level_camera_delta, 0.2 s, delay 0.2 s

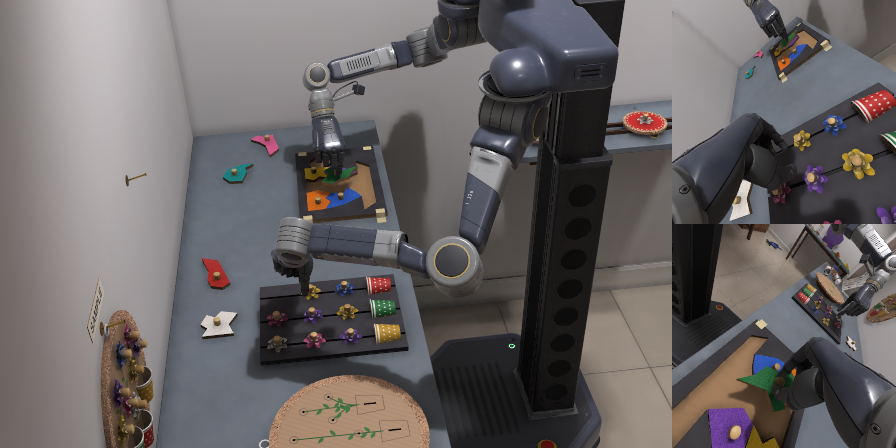R -71 1138 1776, 0 100 0, 21 0 -98, 3, tips 15 33 125, 16 58 126, 7 45 65, -10 42 58, -22 41 53. L -141 1133 1329, 0 100 0, 20 0 -98, 13, tips 15 -27 124, 15 -67 125, 6 -44 74, -10 -40 66, -21 -39 60. Base. Camera 1992, -4 59 80, 100 6 0

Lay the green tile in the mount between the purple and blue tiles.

R511523527500467499497t501508498i501493497m500500500r500501499l501500500 L500500500500500500499t500500500i500500500m500500500r500500500l500500500 B500500500
